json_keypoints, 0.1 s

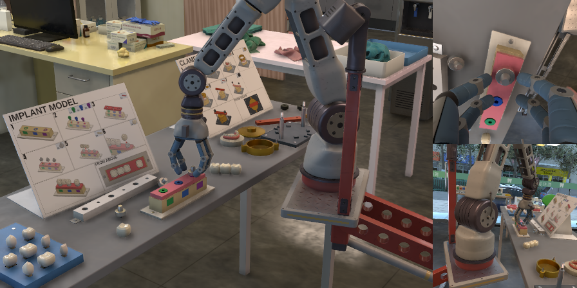R 657 218 82, 0 14 -99, -100 5 1, 35, tips 18 -26 147, 18 25 146, -18 24 147, -18 -25 147. Base. Camera 82 1785 826, 28 -88 -37, -95 -30 0
{"arm": {"points": [657.3, 201.9, 200.7, 684.5, 216.7, 81.5, 629.5, 219.5, 82.0], "thumb": [18.0, -25.8, 146.9], "index": [18.4, 25.3, 146.4], "middle": [-18.4, 24.1, 146.8], "ring": [-18.4, -24.6, 147.0]}, "base": [0.0, 0.0, 0.000]}

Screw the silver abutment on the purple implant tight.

{"arm": {"points": [656.5, 201.4, 196.6, 673.3, 220.2, 77.6, 632.9, 214.4, 77.9], "thumb": [18.1, -19.8, 147.3], "index": [18.4, 15.3, 146.4], "middle": [-18.4, 18.9, 146.9], "ring": [-18.4, -18.6, 147.0]}}
